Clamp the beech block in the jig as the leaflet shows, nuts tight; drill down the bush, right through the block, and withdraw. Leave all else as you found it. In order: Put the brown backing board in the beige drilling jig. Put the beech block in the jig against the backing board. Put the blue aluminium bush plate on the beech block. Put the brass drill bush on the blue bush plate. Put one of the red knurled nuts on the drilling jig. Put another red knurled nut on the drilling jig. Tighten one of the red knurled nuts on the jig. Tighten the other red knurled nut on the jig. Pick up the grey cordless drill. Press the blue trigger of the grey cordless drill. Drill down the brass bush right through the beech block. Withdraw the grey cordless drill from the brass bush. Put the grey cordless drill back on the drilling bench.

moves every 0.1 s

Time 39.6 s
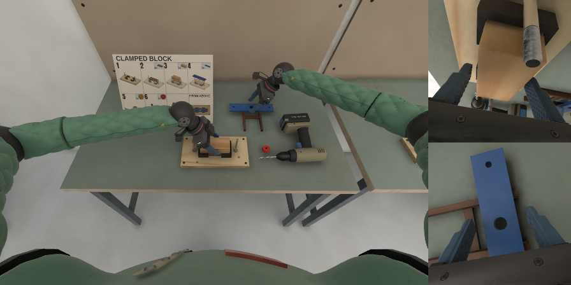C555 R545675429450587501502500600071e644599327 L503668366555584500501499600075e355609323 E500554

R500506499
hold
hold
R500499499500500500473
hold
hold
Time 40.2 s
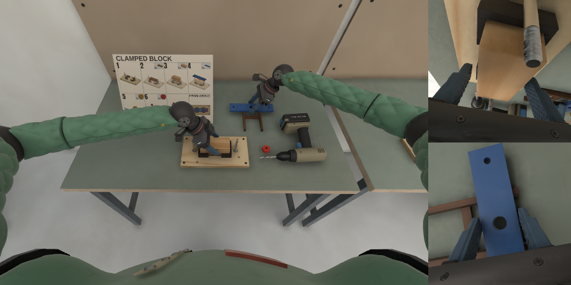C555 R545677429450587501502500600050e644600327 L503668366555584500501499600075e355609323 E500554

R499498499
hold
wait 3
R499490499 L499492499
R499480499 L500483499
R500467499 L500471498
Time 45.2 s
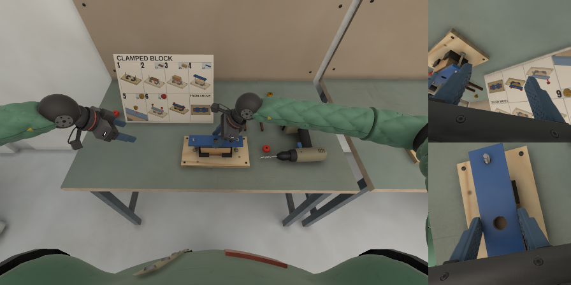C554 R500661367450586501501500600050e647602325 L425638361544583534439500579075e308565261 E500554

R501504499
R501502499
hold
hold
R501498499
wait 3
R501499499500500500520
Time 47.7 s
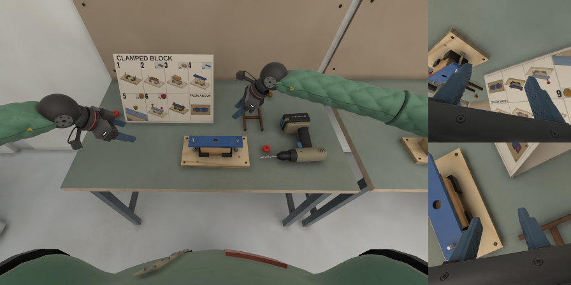C555 R524648396452587513525500597051e656591322 L425638361544583534439500579075e307565261 E500554

R541509547501513500500
R540509548501513501500e502499498
R541509548501512501500
R541508548501512500500
R541509548502513501500
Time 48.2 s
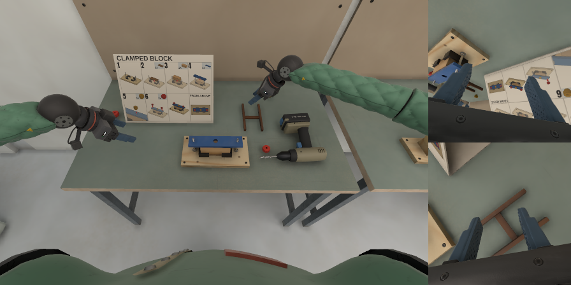C554 R545654422455586524546500589051e658591319 L425638361544583534439500579075e307565261 E500554

R541509548502513501500
R541508547501512501500
R539508546501512502500
R538508544502512502500
R533507539502510501500
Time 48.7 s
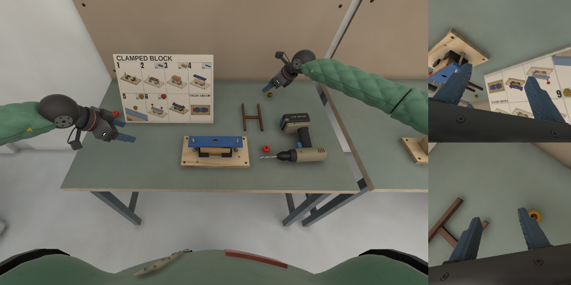C555 R566659447459584535565500576051e655593321 L425638361544583534439500579075e307565261 E500554

R527505531501508501500e487503512
R519503522501506501500e489502510
R513501514501504500500
R506500506501502500500
hold
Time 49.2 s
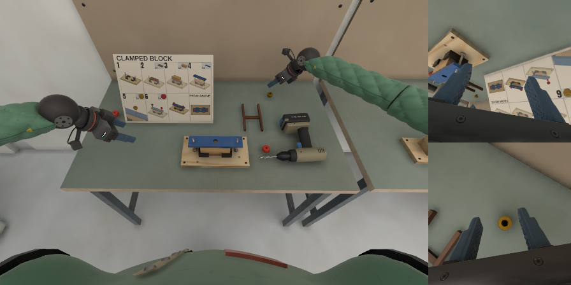C555 R573661456461584538570500571051e653593324 L425638360544583534439500579075e307565260 E500554

hold
hold
hold
R500505499
R500513500
R500521500
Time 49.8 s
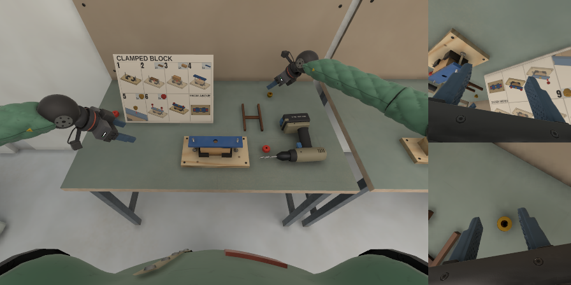C555 R573664457461584539570500571051e652595324 L425638361544583534439500579075e307565261 E500554

R501525500
R501525499
R500521499
R501517499
R501513498
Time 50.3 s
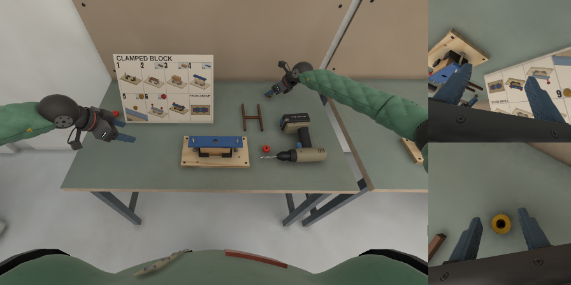C555 R573677457461584539570500571051e648600324 L425638360544583534439500579075e307565260 E500554

R501507499
hold
hold
R501498499500500500472
hold
hold
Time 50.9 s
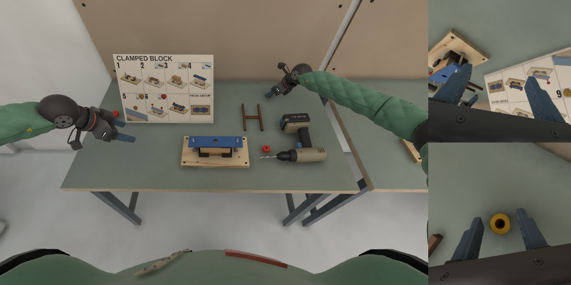C555 R573678457461584539570500571036e648601324 L425638360544583534439500579075e307565260 E500554

hold
hold
hold
R500499499500500500495
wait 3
R501491498 L497501505500501500497
R501482499 L491503512500502500500
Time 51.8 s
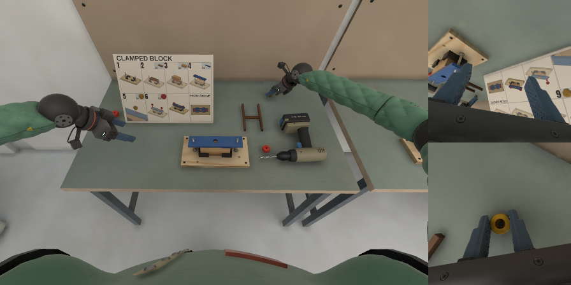C555 R573676457461584539570500571027e648601324 L424639362545583534440500580072e307565261 E500554

R501469500 L485507521500503500500
R500459498 L478510529500504501485
R496452493 L472513538500505501500
R489450485500498500500 L468515545500506501497
R479460472500496500500e510485497 L466516547500507501500
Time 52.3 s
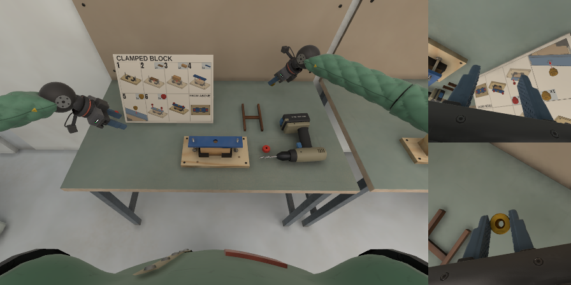C555 R570655453461584538569500572027e654592323 L410646381547583529447500585054e309569266 E500554

R469474461500495500500e509490495 L465517547500507502500
R463485453500494500500 L465517548500507502500
R461493450499493500500 L466516547499506501500
R461496450499493500500 L466515547500506501500
R460496449499493501500 L467515546500506502500e518519537
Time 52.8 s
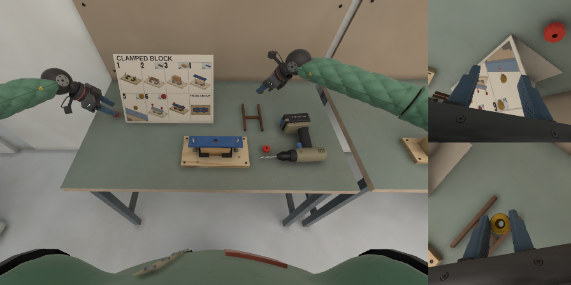C555 R550649428458584534561499579027e660589318 L391656407549584522459500591054e315578280 E500554

R460496450499493501500 L472513538500505502500e518516535
R459496449500493500500 L477510532500505501500e517515530
R460495449500493500500 L483507523
R461496449500494501500 L490504514501502501500
R460495449500494501500e491507507 L495500506
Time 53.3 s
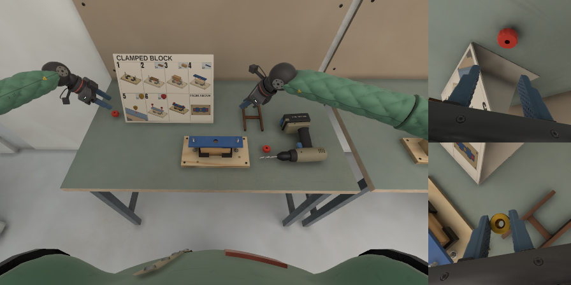C555 R528647401453584528552500586027e660592316 L381661420550585518465500594054e321583291 E500554

R459495449499493500500 L499499501500500501500
R459494449499493500500
R460496450500493501500
R461497451500493501500
R464500453500494500500e481514512
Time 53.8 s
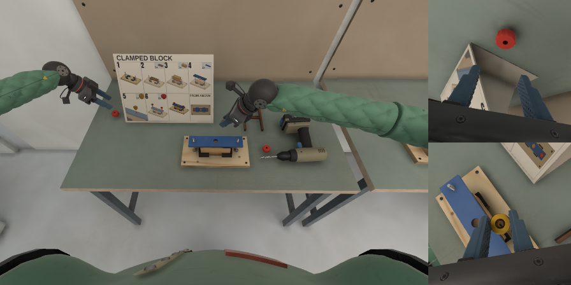C555 R507645376450584522541500591027e654597320 L381661421549585518465500594054e322583292 E500554

R472510463500496500500e483514509
R483519477500497501500
R492521488
R498516495
R501509498
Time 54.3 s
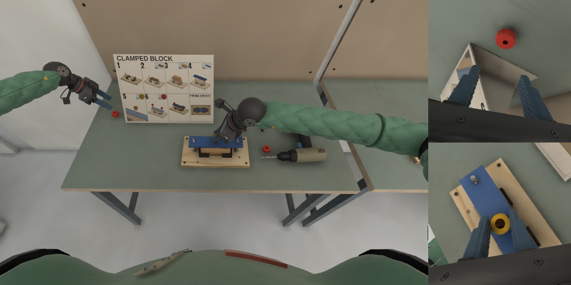C555 R500655367449583520537500593027e649604321 L381661421549585518465500594054e322583292 E500554

hold
L501498499
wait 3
L501497499
hold
hold
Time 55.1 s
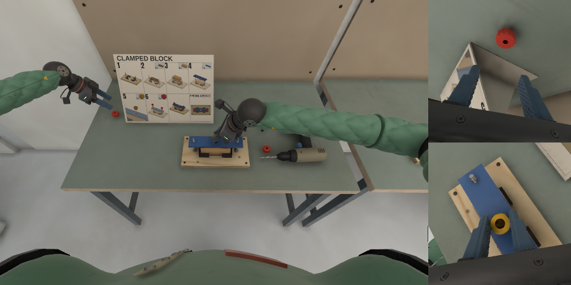C555 R500655367449583521537500593027e649605321 L381661421549585518465500594054e322583292 E500554

L501497499
hold
hold
R501500499
R501501499500499499500
R501503499
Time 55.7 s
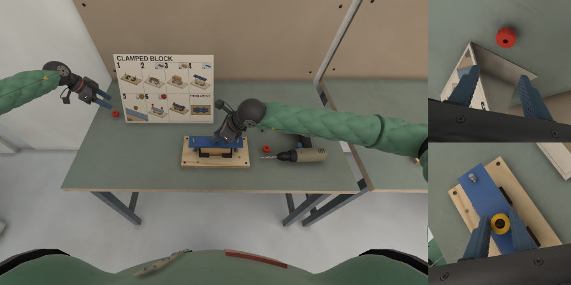C555 R500656367449584520537500593027e649605321 L381661421549585518465500594054e322583292 E500554

R501504499500500500500
R501504499
R502504499
R501504499
R501505499
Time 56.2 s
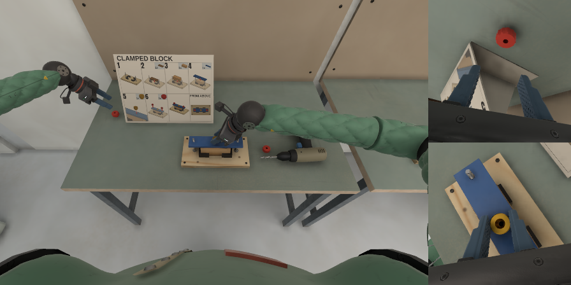C555 R500658368449584520537500593027e649606320 L381661421549585518465500594054e322583292 E500554

R501504499
hold
hold
R501499499
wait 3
R501498499
hold
hold
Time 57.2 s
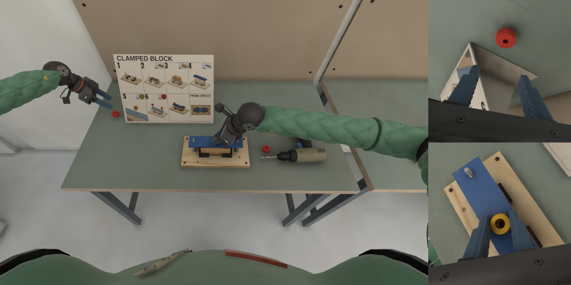C555 R500659367449584520537500593027e649606320 L381661421549585518465500594054e322583292 E500554

hold
R501499499500500500520
hold
hold
hold
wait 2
